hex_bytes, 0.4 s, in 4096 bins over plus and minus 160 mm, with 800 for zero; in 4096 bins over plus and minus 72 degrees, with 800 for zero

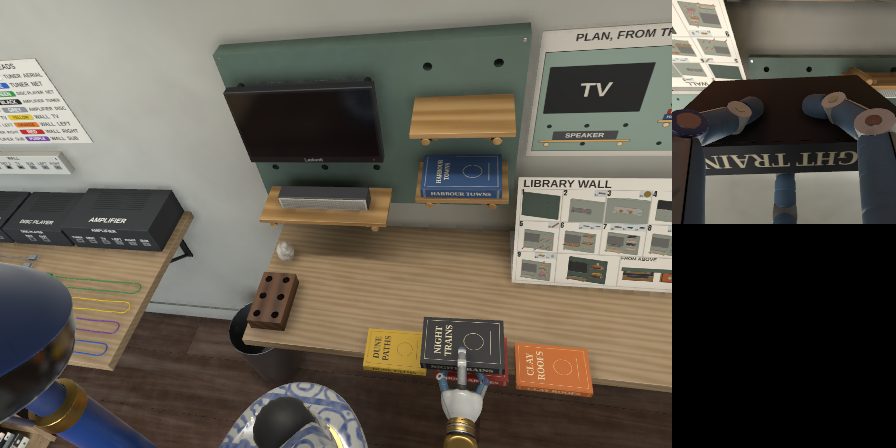R 102 1069 524, 19 0 98, -85 -49 17, 37, tips 0 -28 147, 25 11 147, -20 13 145. Base. Camera 1186, -13 73 67, 98 18 0

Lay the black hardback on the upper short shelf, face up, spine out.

7697FE8567F57EE7F9D7E800800800800800800800800800800800800
